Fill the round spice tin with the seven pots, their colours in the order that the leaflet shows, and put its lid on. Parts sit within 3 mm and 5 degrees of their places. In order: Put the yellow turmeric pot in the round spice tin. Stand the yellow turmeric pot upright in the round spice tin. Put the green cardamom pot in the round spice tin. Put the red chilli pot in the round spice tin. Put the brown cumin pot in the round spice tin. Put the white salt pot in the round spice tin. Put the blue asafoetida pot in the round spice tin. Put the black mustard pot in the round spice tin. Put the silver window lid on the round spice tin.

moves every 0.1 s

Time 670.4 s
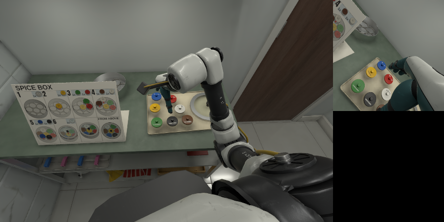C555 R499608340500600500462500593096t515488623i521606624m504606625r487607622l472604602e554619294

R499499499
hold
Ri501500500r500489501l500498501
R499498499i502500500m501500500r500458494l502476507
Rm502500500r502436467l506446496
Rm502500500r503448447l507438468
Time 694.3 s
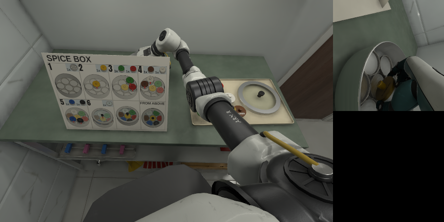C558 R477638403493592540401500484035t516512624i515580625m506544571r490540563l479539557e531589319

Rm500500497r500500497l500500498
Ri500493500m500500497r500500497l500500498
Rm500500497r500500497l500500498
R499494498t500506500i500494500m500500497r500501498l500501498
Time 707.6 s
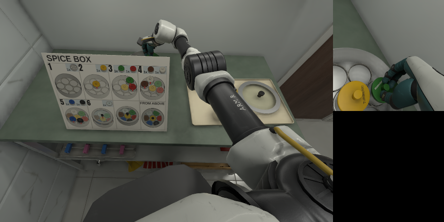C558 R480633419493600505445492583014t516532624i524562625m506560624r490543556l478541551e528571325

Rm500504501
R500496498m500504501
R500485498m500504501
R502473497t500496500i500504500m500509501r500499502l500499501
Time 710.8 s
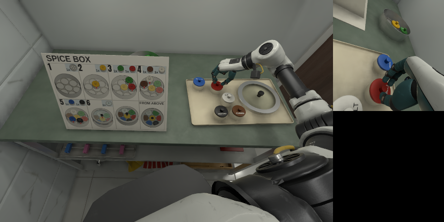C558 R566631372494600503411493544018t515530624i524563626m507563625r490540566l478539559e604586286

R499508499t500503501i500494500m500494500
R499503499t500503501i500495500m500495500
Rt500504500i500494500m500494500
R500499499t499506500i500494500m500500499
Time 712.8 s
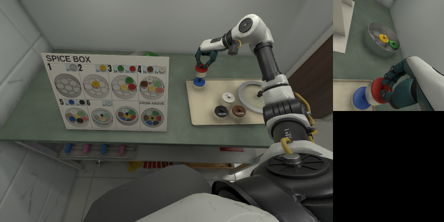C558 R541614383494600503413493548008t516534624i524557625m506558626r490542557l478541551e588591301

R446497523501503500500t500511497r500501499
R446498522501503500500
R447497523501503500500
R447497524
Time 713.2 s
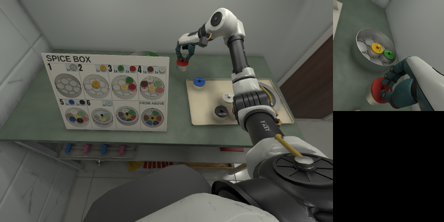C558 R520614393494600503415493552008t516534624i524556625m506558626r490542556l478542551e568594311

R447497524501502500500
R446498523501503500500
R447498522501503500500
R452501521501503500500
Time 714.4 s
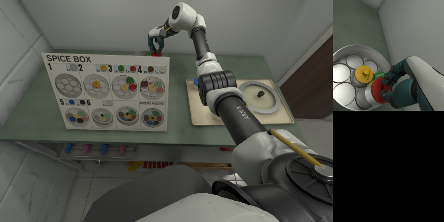C558 R491619408494600504417493556008t516534624i524556625m506558626r490542556l478542551e540585321

R500533500
R500529499
R500523498
R500516498
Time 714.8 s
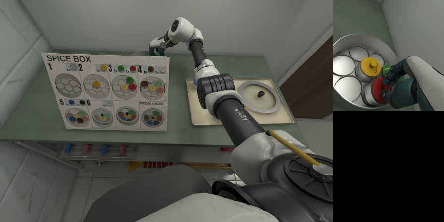C558 R491630408494600504417493556008t516534624i524556625m506558626r490542556l478542551e539587320

R499509498
R499505498t500508498i499496499m500495498
Rt500503499i500499499m500498499
Rt500499500i500501500m500501500
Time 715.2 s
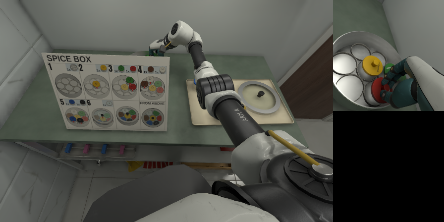C558 R491633408494600504417493556009t516534625i524557625m507558626r490542556l478542551e539587320

Rt500497500i500503500m500504500
Rt499495500i500505500m500506500
R500498499t499496500
Rt499496500
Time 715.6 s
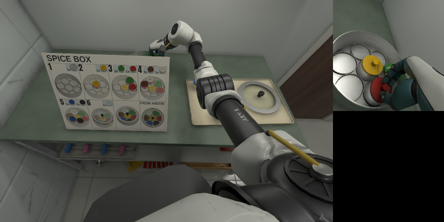C558 R491633408494600504418493556018t516530625i524562625m507563626r490542556l478542551e539587320

hold
R500490498
R501477497
R510468491501496500500t500498500i500505500m500504500r500500503l500498504
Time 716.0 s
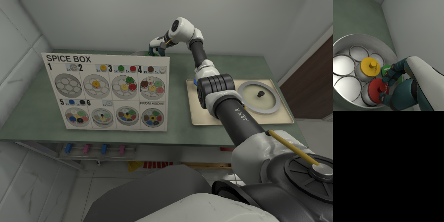C558 R492628408494600504417493556020t516528625i524562625m507564626r490542556l478542551e539587320

R526471478501489500500r500499504l500499503
R540482467500484500500r500498507l501498506
R547491462500481501500r500499504
R549497461499480501500r500501503l500500503
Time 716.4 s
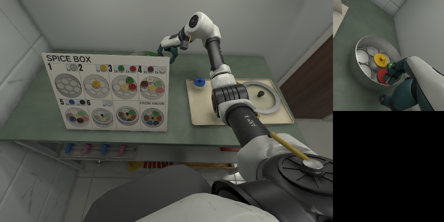C558 R507621396493600504407492537026t515526624i524567625m507568626r490541563l479539557e551593316

R549499461499480501500r500500502l500500502
R548499462499480501500r500500502
R548499462500480501500
R549499462500480501500r500499501l501500501
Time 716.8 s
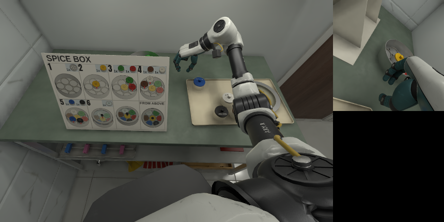C558 R526622381491600502401491510026t515526624i524567625m507568626r490541565l478539559e568596309

R548499462499480501500r500499501
R549498461499480501500
R548499462499480501500r500500501
R549499461499480501500
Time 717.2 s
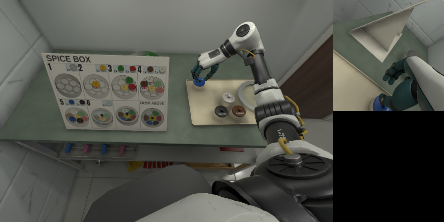C558 R545622366489599499402489483026t515526624i524567625m507568626r490540566l479539559e583595302

R548499462499480501500
R549498462499480501500
R548498462499481501500
R548499462499481501500
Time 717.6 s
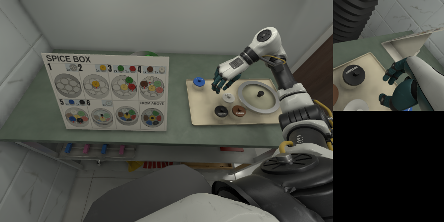C558 R564622351489599496410488458026t515526624i524567625m507568626r490540566l479539559e597589294

R548500462499480501500
R546502464498481501500
R542505467498483500500
R530505475499488500500
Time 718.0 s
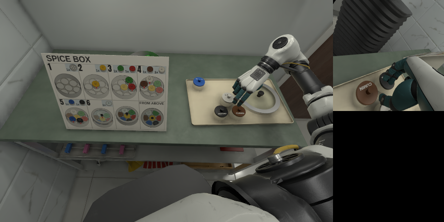C558 R582624338489599492423486437026t515526624i524567625m507568626r490540566l479539559e607580286

R515502487
R504499495500498500500
hold
hold
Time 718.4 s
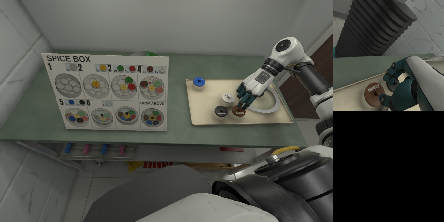C558 R584624336489599491425486435026t515526624i524567625m507568626r490540566l479539559e610577284

R499510499
R499520499t500505500i500496500m500494499
R499522499
R499515499t499505500i500496500m500494500
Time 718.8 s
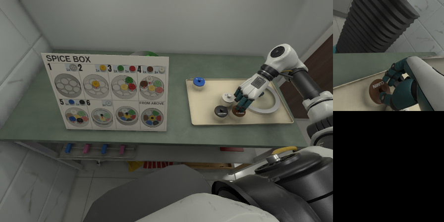C558 R584631336489599491425486435018t516530625i524564625m507563625r490540566l479539559e608581284

R499507499t499505500i500496500m500495500
R499503499t500505500i500496500m500495500
Rt500505500i500496500m500495500
R500500498t500505500i499495500m499500500
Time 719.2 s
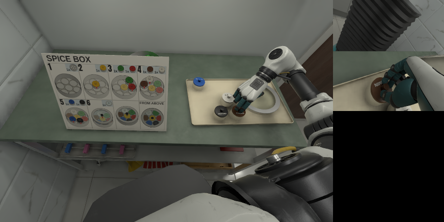C558 R584633337489599491425486435010t515534625i524560625m507559626r490540566l479539559e607583284

Rt500501499i499499500m500499499
Rt500505498i499499499m500497498r500500499
Rt501509497i499497499m500494498r500500497l500500498
Rt502512496i499495498m499493497
Rr500500497l501500497
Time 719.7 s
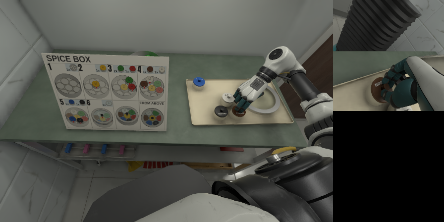C558 R584633337489599491425486435008t515536624i524559625m506558625r490540564l479539558e607583284

R499493499r500500497
R499480499m500494498r500500497l501501498
R496465501500501500500t501510497i499495498r500500497l500500498
R490454504500504500500
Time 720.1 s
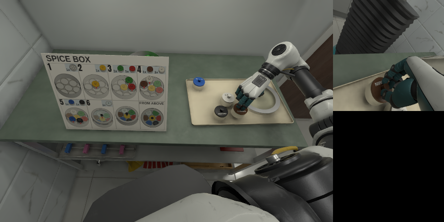C558 R584626337489599491425486435007t516536624i524560625m506557625r490540561l479540555e609579284

R480457512500508500500t500510497i499494498m500495498r500500497l500500498
R468471522500514500500
R457486529500518500500
R453494532500519500500r500501498l500501498
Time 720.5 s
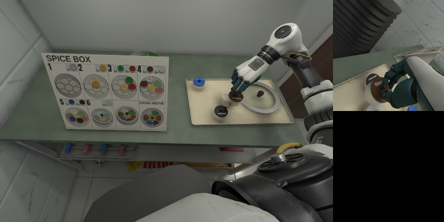C558 R573615345488599493415486449008t515536624i524559625m506557625r490540558l479540553e605581289

R453497532500519500500
R454498532500520500500
R454498532501520500500t500510497r499501499l500501499
R454499531501520500500
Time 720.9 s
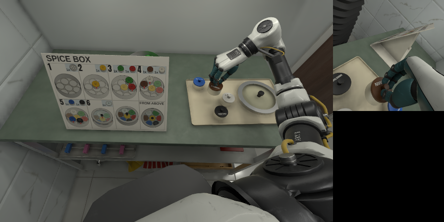C558 R554614358487599495405486473008t515536624i524559625m506557625r490541557l478541551e593589297

R454499531501520500500
R453499532501520501500t499510497i499495499r500502499
R454498532501519501500
R454498532501519500500
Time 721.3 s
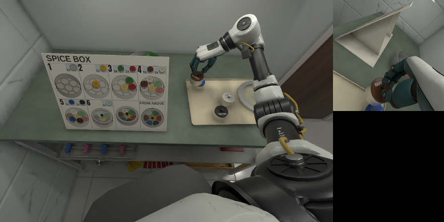C558 R536614371486599499401486499008t515536624i524559625m506557625r490543556l478542551e581594304

R454498532501520500500
R453499532501520500500
R454499531501520500500
R454499531501520500500
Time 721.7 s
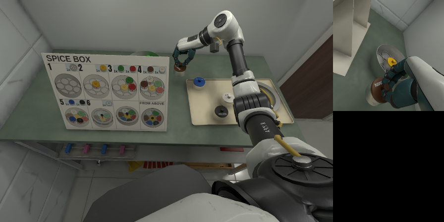C558 R518614384486599502404486526008t514536624i524559625m506557625r490543555l478542551e566596310

R454499531501520500500
R454499532501520499500
R453499532501520499500
R454499532502520499500
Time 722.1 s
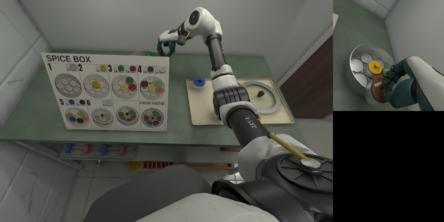C558 R499614398488599506415487551008t514536624i524559625m506557625r490543555l478542551e550594315

R457499530502519500500
R460499527501517500500
R471499519501512500500
R485499509
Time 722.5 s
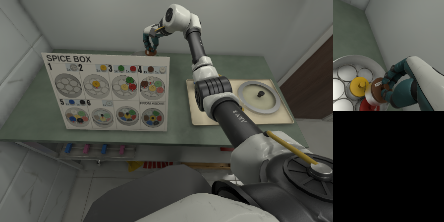C558 R484614409489599509428486568008t514536624i524559625m506557625r490543555l478542551e537588319

R497500502501502499500
R501499499
R500498498501501500500
hold
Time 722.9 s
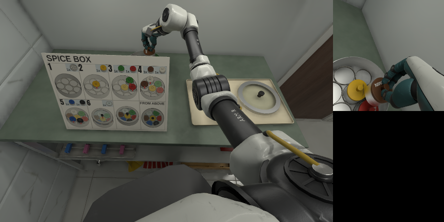C558 R483614410490599510429486570008t514536624i524559625m506557625r490543555l478542551e536588319

hold
B500499501
B497494510
B493485525
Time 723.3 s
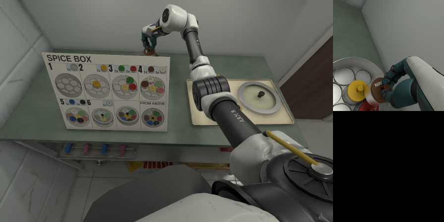C558 R483614410490599510430486570008t514536624i524559625m506557625r490543555l478542551e537588319

B489475543
B486467555
B485463559
B485464558
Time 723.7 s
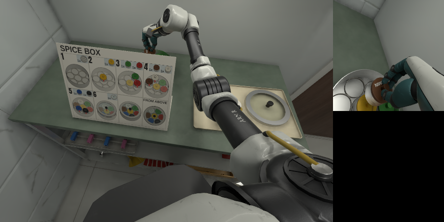C558 R483614410490599510430486570008t514536624i524559625m506557625r490543555l478542551e537589319

B488471548
B491480534
B496491515
hold
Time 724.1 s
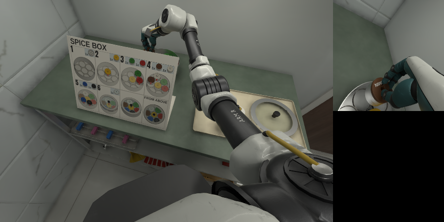C558 R482614410490599510430486570008t514536624i524559625m506557625r490543555l478542551e534588319

hold
hold
R503498499
hold
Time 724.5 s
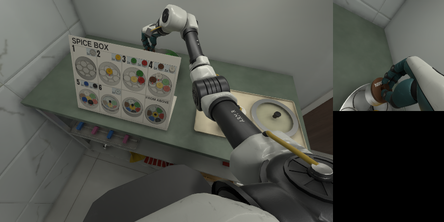C558 R483614410490599510430486570008t514536624i524559625m506557625r490543555l478542551e536588319

hold
hold
hold
R499513498
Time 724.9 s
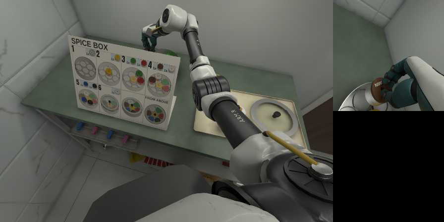C558 R483614410490599510430486570008t514536624i524559625m506557625r490543555l478542551e536588319

R498528497
R498537496i499494498
R498531498
R500523498
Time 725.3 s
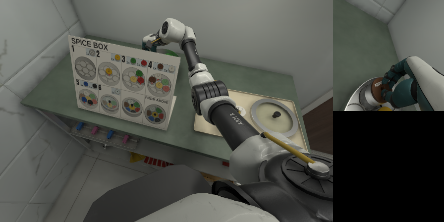C558 R482627409490599510430486570008t514536624i524559625m506557625r490543555l478542551e535592317

R500516498
R499508499
R499505499t500507498i499496499m500497499
Rt500503499i500499499m500499499
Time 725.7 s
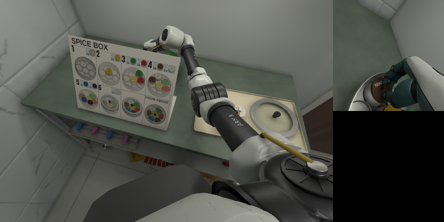C558 R482633409490599510430486570008t514535624i524559625m506557625r490543555l478542551e535593317

R500498498t500499500i500501500m500501500
Rt500497500i500503500m500503500
Rt500496500i500504500m500504500
hold
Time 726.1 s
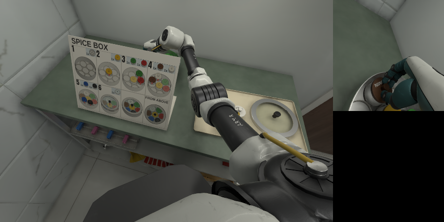C558 R483633409490599510430486570013t514533624i524562625m506560625r490543555l478542551e535593317

Rt500497500
Rm500501500
R500491498
R500478498
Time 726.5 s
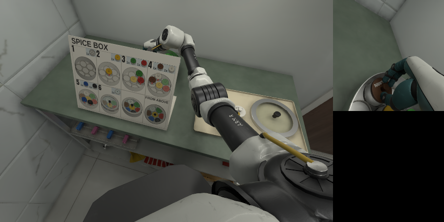C558 R483631409490599510430486570018t514530624i524563625m506562625r490543555l478542551e535593317

R509469492500496500500t501496500i500504500m500505500r500498504l500498504
R524470481500490500500r500499503l500499503
R540481471500484500500r500498507l501498506
R547490465500481500500r500499504
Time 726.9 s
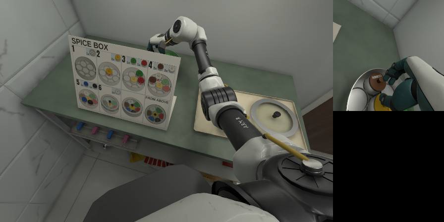C558 R493622402489599509420486559026t515527624i524567625m506567625r490541561l478540556e544596315

R549497464499480500500l500500503
R548499464499479500500r500500502l500500502
R548499464499479500500r500500502l500500502
R548498464499480500500r500500502
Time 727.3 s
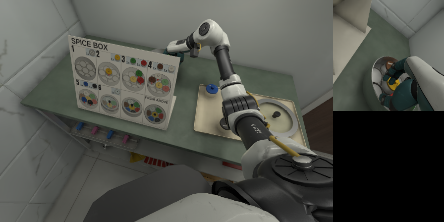C558 R512621388487599505407486534026t515526624i524567625m506567625r490541564l478539559e561599310

R548498464499480500500r500500502
R548499464499480500500
R548499464500480500500
R548499464500479500500
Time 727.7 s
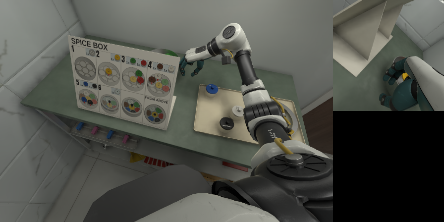C558 R531621374486599502401486508026t515526624i524567625m506567625r490541565l478539559e576598303

R548498465499479500500
R548498465499480500500
R549499464499480500500
R548499464499480499500
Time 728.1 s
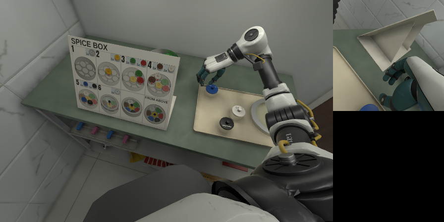C558 R550621360486599498403486481026t515526624i524567625m506567625r490541565l478539559e590594297

R548499464499480499500
R548498464500480500500
R548499465500480500500
R548499464499480500500
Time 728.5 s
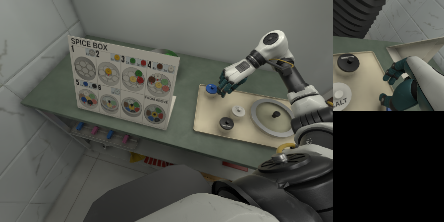C558 R569622347487599495412486455026t515526624i524567625m506567625r490541565l478539559e602586289

R545501466499481499500
R541504469499482500500
R530505477500487500500
R515503487
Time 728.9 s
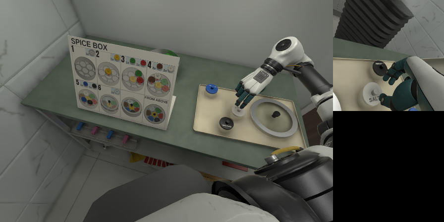C558 R583624336489599492423486438026t515526624i524567625m506567625r490541565l478539559e610576283

R503500495500498499500
hold
hold
R499510499
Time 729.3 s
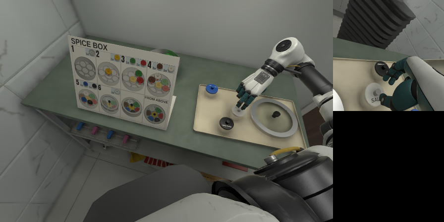C558 R583624336489599491423486437026t515526624i524567625m506567625r490541565l478539559e611575283

R499520499t500504500i500496500m500495500
R499522499
R499514500t500504500i500496500m500495500
R499507499t500503500i500496500m500495500
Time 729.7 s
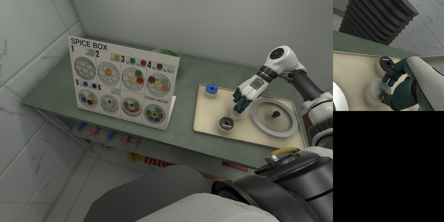C558 R583632336489599491423486437017t515530624i524563625m506562625r490541565l478539559e608581283

R499503499t500503500i500496500m500495500
Rt500503500i500495500m500495500
Rt500503500i500495500m500495500
Rt500504500i500497500m500494499
Rt500501500i499499500m500499499
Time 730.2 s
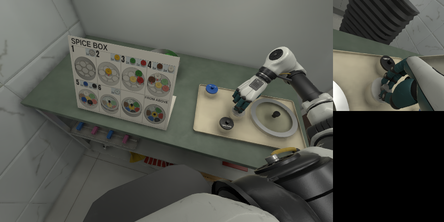C558 R583633336489599491423486437010t515533625i524559626m506557626r490541565l478539559e608582283

Rt500505499i499498499m500498498
Rt501509497i499495498m500496497r500500497l501500497
Rt501511497i499494498m500494498
R499491499t501510497m500495498r500500497
R499477499t501510497i498493498m500494498r500500497l501500498
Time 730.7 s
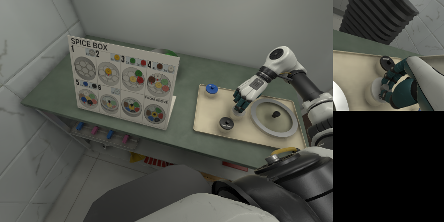C558 R583631336489599491423486437008t515535624i524558625m506556625r490541562l479539556e608581283

R496463502500502500500l500500498
R489453508500506500500r500500497l500500498
R479458517500511500500i499494498r500500497l500500498
R470472526500516500500
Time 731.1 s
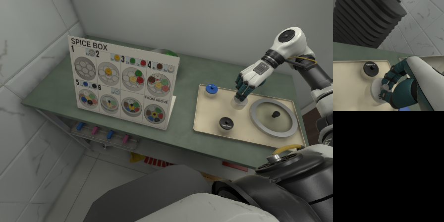C558 R578615341489599493417487446008t515534624i524558626m506556625r490540559l479539554e609575285

R464488532500520500500r500501498l500501498
R462495534500521500500
R461498535500521500500
R461498534500521500500r499501499l500501499
